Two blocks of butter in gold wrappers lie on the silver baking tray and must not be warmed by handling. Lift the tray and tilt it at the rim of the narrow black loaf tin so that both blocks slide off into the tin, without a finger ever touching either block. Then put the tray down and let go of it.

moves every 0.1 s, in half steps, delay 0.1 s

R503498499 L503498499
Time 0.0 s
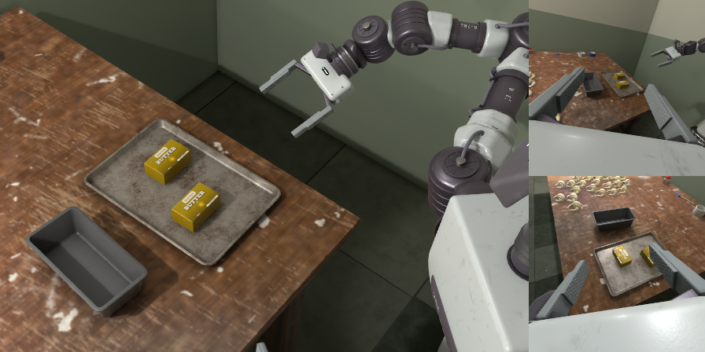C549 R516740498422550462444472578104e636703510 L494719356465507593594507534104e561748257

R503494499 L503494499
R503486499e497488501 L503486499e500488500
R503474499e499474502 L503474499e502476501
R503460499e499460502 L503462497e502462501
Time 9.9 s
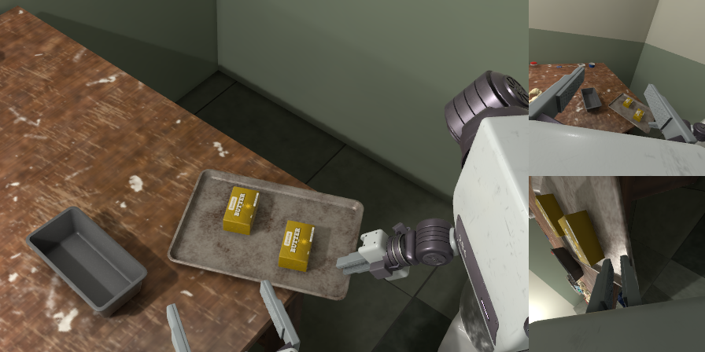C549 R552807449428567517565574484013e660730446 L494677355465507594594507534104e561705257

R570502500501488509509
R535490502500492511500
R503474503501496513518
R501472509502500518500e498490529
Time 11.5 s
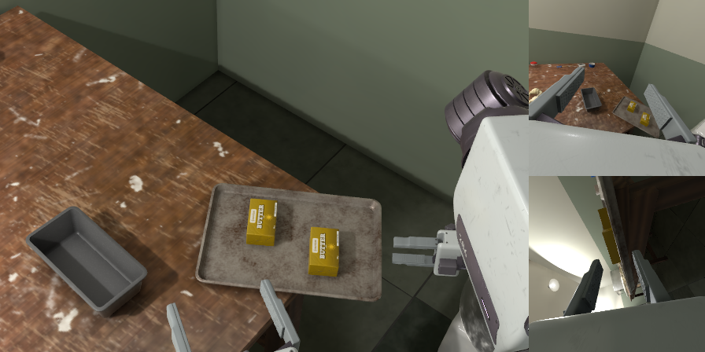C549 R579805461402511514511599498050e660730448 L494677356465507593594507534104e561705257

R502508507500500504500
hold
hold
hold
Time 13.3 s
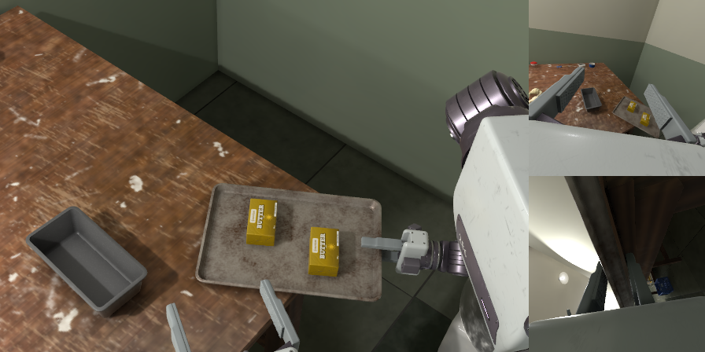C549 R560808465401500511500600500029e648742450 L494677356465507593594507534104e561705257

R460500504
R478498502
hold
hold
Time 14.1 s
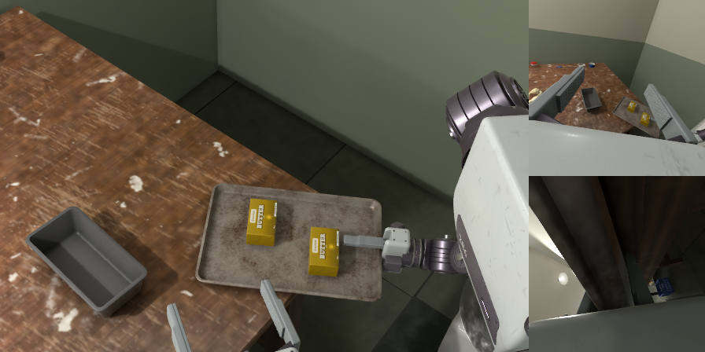C549 R552808466401500511500600500026e644744453 L494677356465507593594507534104e561705257

R502500501
hold
hold
hold
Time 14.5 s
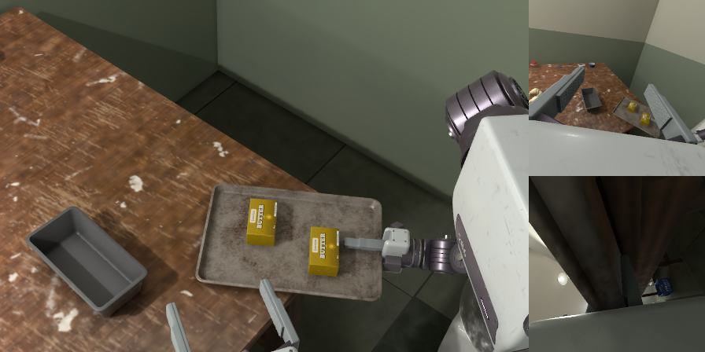C549 R552808466401501511501600500013e644744453 L494677356465507594594507534104e561705257

hold
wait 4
R503494499
hold
R503494499
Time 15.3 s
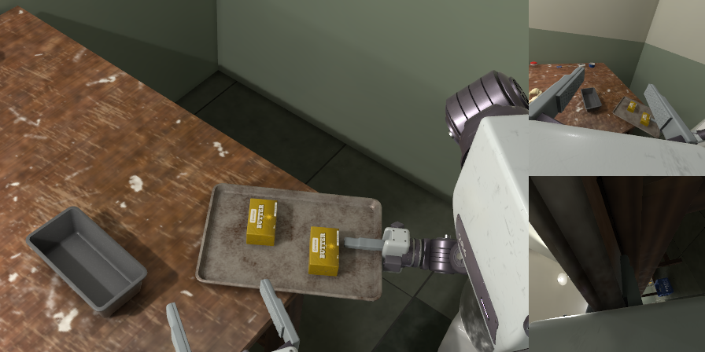C549 R552808466401501511501600500013e644744453 L494677356465507593594507534104e561705257

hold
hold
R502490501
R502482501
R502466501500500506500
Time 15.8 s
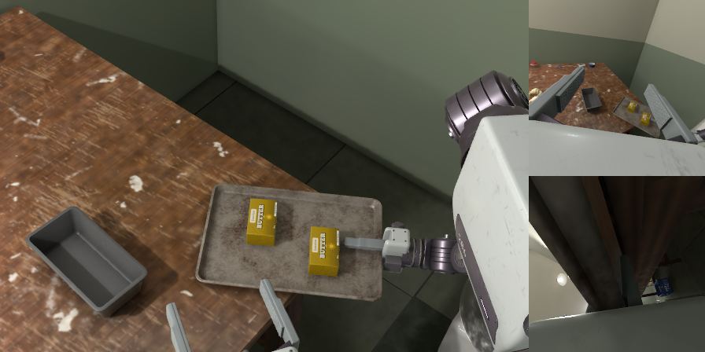C549 R552808466401502511502600500013e645743454 L494677356465507593594507534104e561705257

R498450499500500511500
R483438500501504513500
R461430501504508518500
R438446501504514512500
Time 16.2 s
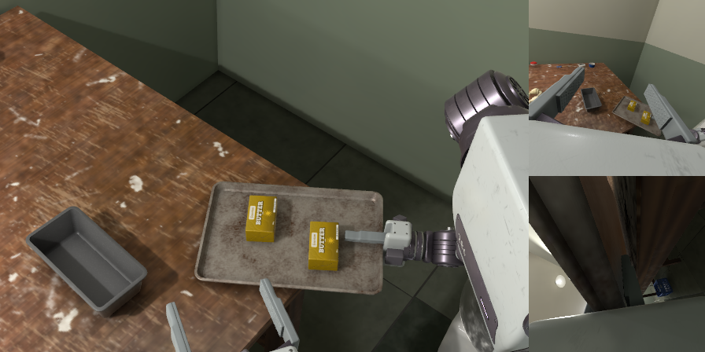C549 R551800466401502512502600500020e649738457 L494677356465507594594507534104e561705257

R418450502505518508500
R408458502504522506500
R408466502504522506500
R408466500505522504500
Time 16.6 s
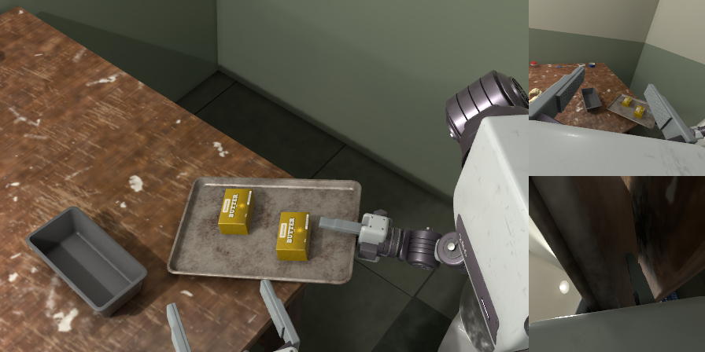C549 R535791466403499524500600502031e645742455 L494677356465507593594507534104e561705257

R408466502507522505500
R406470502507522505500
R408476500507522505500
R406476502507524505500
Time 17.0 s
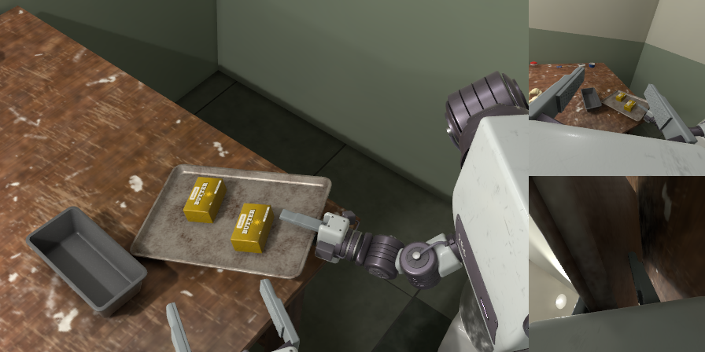C549 R515786467408499540501600504036e633753447 L494677356465507593594507534104e561705257

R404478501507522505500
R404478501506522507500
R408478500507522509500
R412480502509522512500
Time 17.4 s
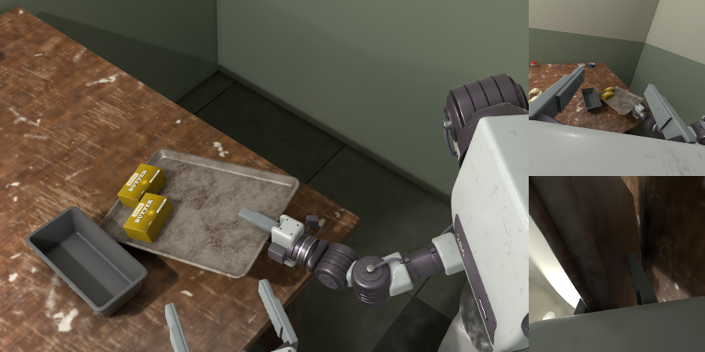C549 R494784467417502555507600506033e612761436 L493677356465507593594507534104e561705257

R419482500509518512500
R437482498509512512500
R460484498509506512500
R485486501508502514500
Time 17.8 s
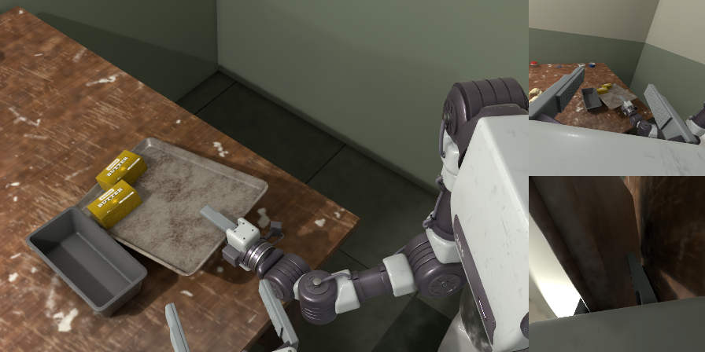C549 R477783468426503567510599507033e589764425 L493677356465507593594507534104e561705257

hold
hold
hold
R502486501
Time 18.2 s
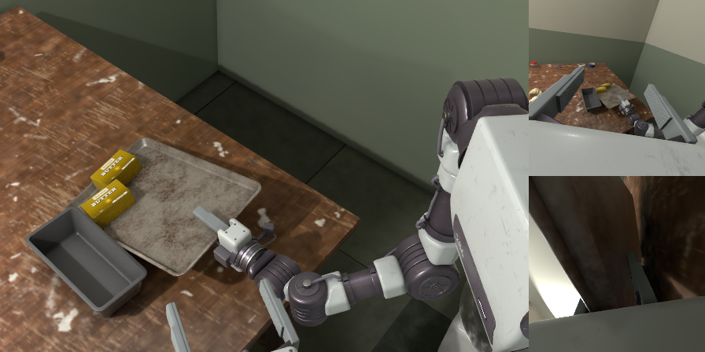C549 R475783467427503568510599506033e586763424 L494677356465507593594507534104e562705257

hold
hold
R503484503
hold
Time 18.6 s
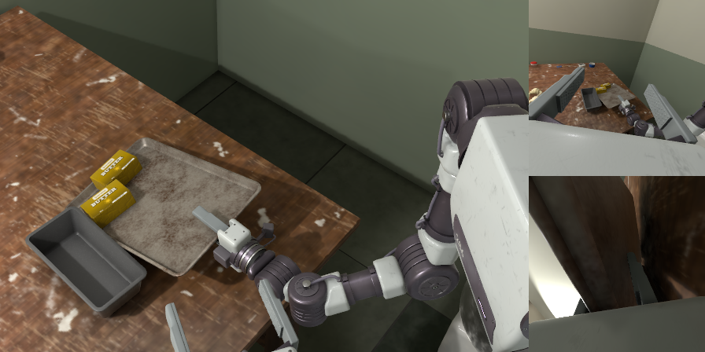C549 R474783467427503568510599507033e586763424 L493677356465507593594507534104e561705257

hold
hold
R509486503509502512500
R518486504511502510500
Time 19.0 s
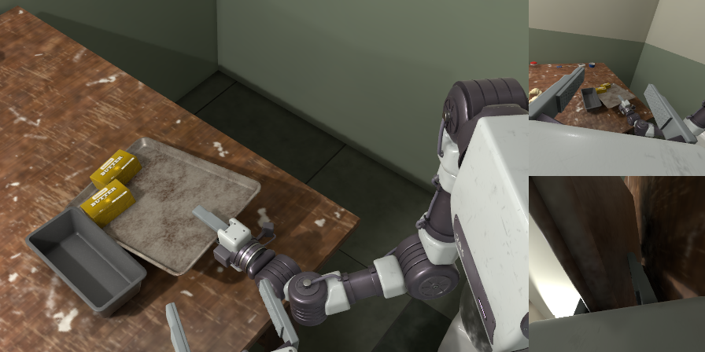C549 R474783467427502568509599507033e586763424 L494677356465507593594507534104e561705257

R531486507514500509500
R540486508517500511500
R540486506522502510500
R535488502523502506500
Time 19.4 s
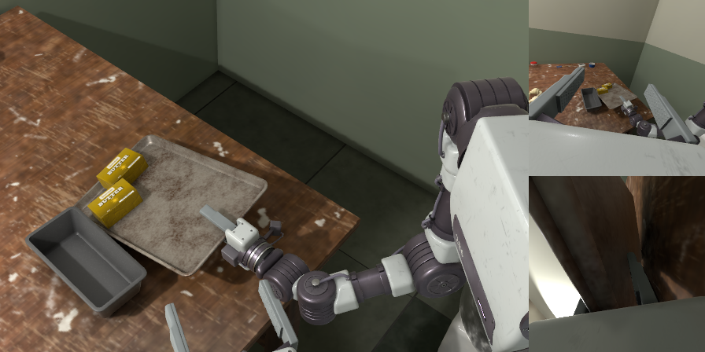C549 R479783468426501568511599510033e591764426 L493677356465507594594507534104e561705257

R527488497522500504500
R521488495521500501500
R517488495523500500500
R517490495524500498500
